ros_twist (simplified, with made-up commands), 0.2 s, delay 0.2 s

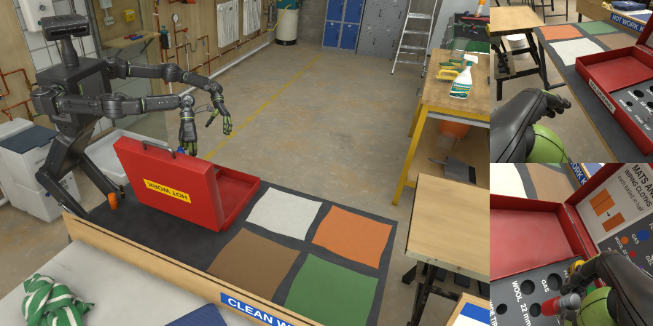R 637 -85 169, -6 0 -100, 46 -89 -3, 15, tips 16 30 124, 24 59 126, 6 62 126, -10 43 56, -22 42 51. L 642 190 148, -19 -58 -79, -96 29 2, 96, tips 15 12 123, 21 -106 124, 4 -106 125, -13 -107 122, -28 -104 102. Base. Camera 1242 -1271 996, -24 79 -56, 95 30 1

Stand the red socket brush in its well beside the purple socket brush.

right_twist: {linear: {x: 0.000, y: -0.002, z: -0.073}, angular: {x: 0.00, y: 0.00, z: 0.00}}
right_gripper: {position: 0.000}
right_thumb: {thumb_x: 0.000, thumb_y: 0.000, thumb_z: 0.000}
right_index: {index_x: 0.000, index_y: 0.000, index_z: 0.000}
right_middle: {middle_x: 0.000, middle_y: 0.000, middle_z: 0.000}
right_ring: {ring_x: 0.000, ring_y: 0.000, ring_z: 0.000}
right_little: {little_x: 0.000, little_y: 0.000, little_z: 0.000}
left_twist: {linear: {x: 0.000, y: 0.000, z: 0.000}, angular: {x: 0.00, y: 0.00, z: 0.00}}
left_gripper: {position: 0.096}
left_thumb: {thumb_x: 0.000, thumb_y: 0.000, thumb_z: 0.000}
left_index: {index_x: 0.000, index_y: 0.000, index_z: 0.000}
left_middle: {middle_x: 0.000, middle_y: 0.000, middle_z: 0.000}
left_ring: {ring_x: 0.000, ring_y: 0.000, ring_z: 0.000}
left_little: {little_x: 0.000, little_y: 0.000, little_z: 0.000}
cmd_vel: {linear: {x: 0.000, y: 0.000}, angular: {z: 0.00}}
